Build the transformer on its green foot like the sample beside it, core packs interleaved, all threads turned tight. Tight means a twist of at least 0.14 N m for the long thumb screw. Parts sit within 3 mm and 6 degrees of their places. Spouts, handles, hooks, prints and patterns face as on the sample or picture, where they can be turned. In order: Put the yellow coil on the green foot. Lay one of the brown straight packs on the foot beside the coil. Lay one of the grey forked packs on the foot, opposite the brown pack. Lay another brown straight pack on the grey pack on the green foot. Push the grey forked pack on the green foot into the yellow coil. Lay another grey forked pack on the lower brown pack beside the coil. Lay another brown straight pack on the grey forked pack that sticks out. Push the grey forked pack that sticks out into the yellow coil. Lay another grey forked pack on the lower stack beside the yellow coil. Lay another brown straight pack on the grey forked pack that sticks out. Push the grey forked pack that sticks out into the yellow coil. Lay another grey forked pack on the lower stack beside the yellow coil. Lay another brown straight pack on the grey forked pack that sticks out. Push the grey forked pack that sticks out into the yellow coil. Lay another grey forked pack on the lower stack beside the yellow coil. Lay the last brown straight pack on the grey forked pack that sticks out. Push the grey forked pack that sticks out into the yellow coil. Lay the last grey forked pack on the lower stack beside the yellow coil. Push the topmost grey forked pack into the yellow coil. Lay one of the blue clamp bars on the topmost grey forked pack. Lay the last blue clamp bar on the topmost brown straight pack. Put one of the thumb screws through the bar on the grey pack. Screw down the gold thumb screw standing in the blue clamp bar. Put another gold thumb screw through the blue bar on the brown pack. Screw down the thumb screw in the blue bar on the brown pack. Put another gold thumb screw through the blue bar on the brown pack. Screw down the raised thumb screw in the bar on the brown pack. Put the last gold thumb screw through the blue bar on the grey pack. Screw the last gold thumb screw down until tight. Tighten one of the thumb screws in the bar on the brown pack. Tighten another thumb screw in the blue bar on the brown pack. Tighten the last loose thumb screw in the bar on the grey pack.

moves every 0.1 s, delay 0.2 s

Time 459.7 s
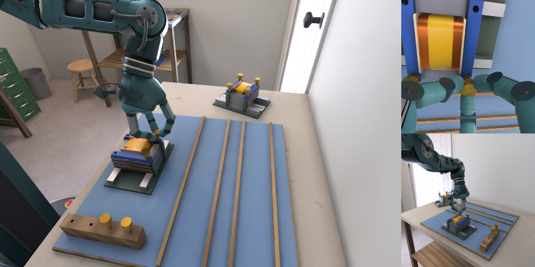C539 R471587360511599510568485572011t500486651i513508651m489507652e414507365

R499501501501563501500i479485485m521486485
R500501501501564500500i479485485m521486485
R500501501500564500500i479485485m521486485
R501501501500563500500i479485485m521486485
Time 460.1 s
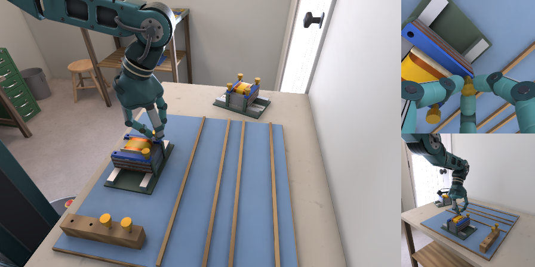C539 R471587360515599500599485504011t500486651i513508651m489507652e419502362

R501502501501563500500i479485485m521486485
R501501500501564499500i479485485m521486485
R502501500500564499500i480485485m521486485
R502501500500564500500i479485485m521486485
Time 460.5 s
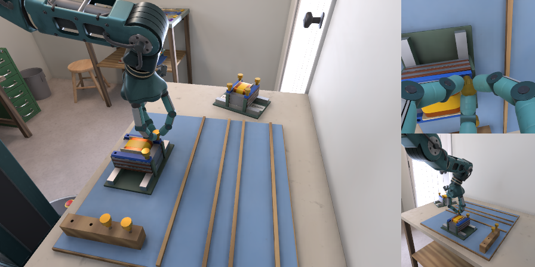C539 R471588360508599488556486419011t500486651i513508651m489507652e414507359

R502501499500564499500i480485485m521486485
R501501498500564499500i480485485m521486484
R501501498500563499500i480485486m521486485
R501501498500562499500i480485485m521486485
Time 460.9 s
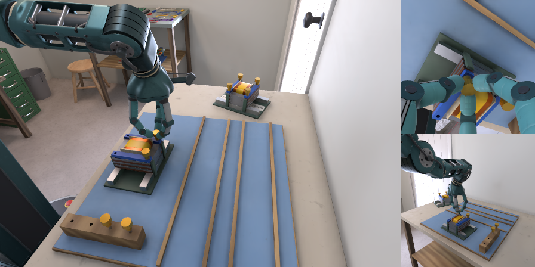C539 R471588361495599486472485405011t500486651i513508651m489507652e404515359

R501501498500559499500t500514493i483487489m517489489
R501501498500545499500t500505497i493495496m507495496
R500501498499527500500t500499500i501500500m499500500
R500501498499512500500t500499500
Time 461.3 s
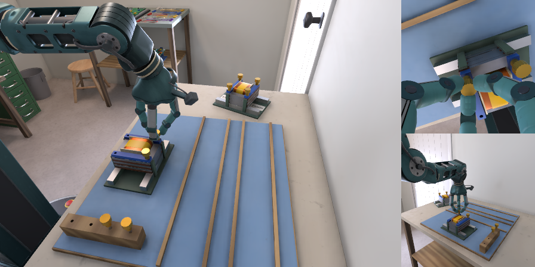C539 R471588361487599495409486460011t500486651i513508651m489507652e397520361

Rt500499500i501501500m499501500
Rt500498500i502501500m499501500
Rt500497500i503502500m498501499
Rt500500499i499500500m501499499
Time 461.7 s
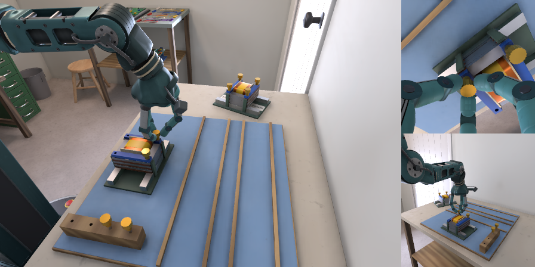C539 R471588360486599498402486483015t500484652i514508651m486508652e396520362

R500499500500497500500t500495500i504502500m495503499
R501499500500491500500m495503500
R501498500500476500500t500495501i505503501m494503501
R500498501500457500500
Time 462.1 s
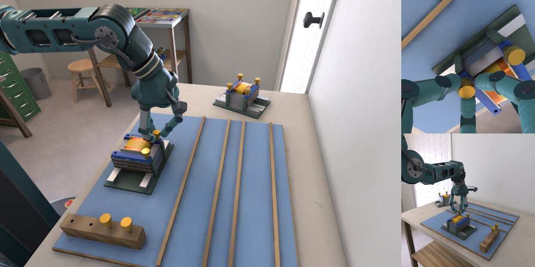C539 R471588360486599497403486482020t500481651i516509651m485509652e396520362

R499498501500444500500
R500499501500439500500
R500500500500438500500t500501500i498499499m502499499
R500500500500438500500t500508497i490494495m510494495
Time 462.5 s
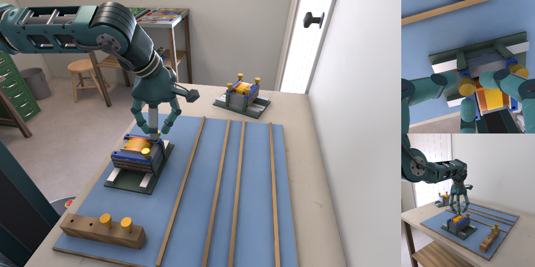C539 R471587360489599490425486435030t500477652i520512652m479512652e398519360

R500500500500438500500t500501500i497499499m503498499
R500500500500437501500t500507497i490494496m510494496
R499500500500437501500t500498502i504502503m496502503
R499499500500437501500t500503499i498499499m502499499
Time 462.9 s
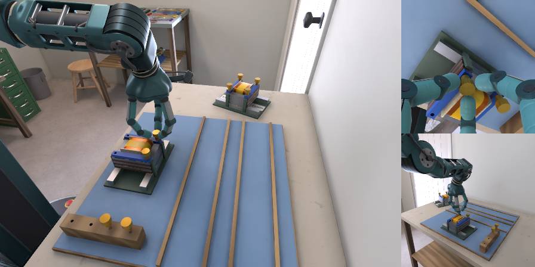C539 R471587360501599485502485401019t500481651i515509650m485509650e407513358

R499499500500438500500t500504499i495497498m504498498
R500499499500438500500t500498501i503502502m497502502
R499500499500438501500t500496502i505503503m495503503
R499500499500437501500t500495502i506503503m494504503
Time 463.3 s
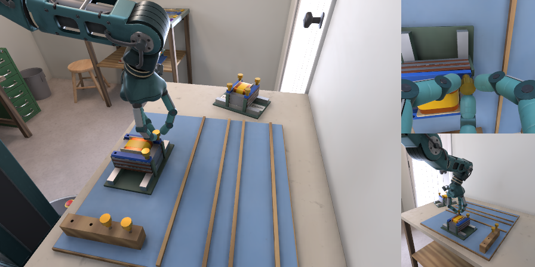C539 R471587360512599491579485440016t500482651i514508650m487508650e416505359

R500500500500437500500t500498501i503502501
R501500500500437500500i501500500m499501500
R501499500499437500500
R500500500499438500500
